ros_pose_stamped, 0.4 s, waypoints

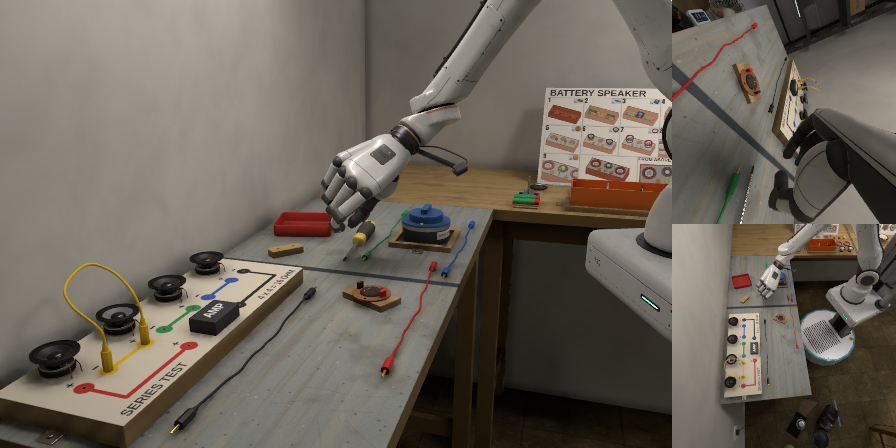R 585 -285 872, 48 -26 -84, 57 82 8, 11, tips 24 44 155, 25 91 157, 9 61 105, -14 57 94, -30 56 84. Base. Camera 641 865 1232, -4 -96 -29, -100 4 -2
pose: {position: {x: 0.5852, y: -0.2848, z: 0.8719}, orientation: {x: 0.298, y: 0.911, z: -0.049, w: 0.282}}
gripper: {position: 0.0110}
thumb: {thumb_x: 0.0244, thumb_y: 0.0437, thumb_z: 0.1550}
index: {index_x: 0.0248, index_y: 0.0906, index_z: 0.1571}
middle: {middle_x: 0.0091, middle_y: 0.0614, middle_z: 0.1050}
ring: {ring_x: -0.0141, ring_y: 0.0570, ring_z: 0.0939}
little: {little_x: -0.0302, little_y: 0.0556, little_z: 0.0842}
base: {forward: 0.0000, left: 0.0000, turn_left: 0.000}

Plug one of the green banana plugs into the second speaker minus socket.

pose: {position: {x: 0.5591, y: -0.3213, z: 0.8437}, orientation: {x: 0.329, y: 0.908, z: -0.048, w: 0.255}}
gripper: {position: 0.0109}
thumb: {thumb_x: 0.0244, thumb_y: 0.0438, thumb_z: 0.1550}
index: {index_x: 0.0248, index_y: 0.0900, index_z: 0.1570}
middle: {middle_x: 0.0091, middle_y: 0.0617, middle_z: 0.1042}
ring: {ring_x: -0.0141, ring_y: 0.0569, ring_z: 0.0941}
little: {little_x: -0.0298, little_y: 0.0557, little_z: 0.0836}
base: {forward: -0.0001, left: -0.0005, turn_left: 0.000}
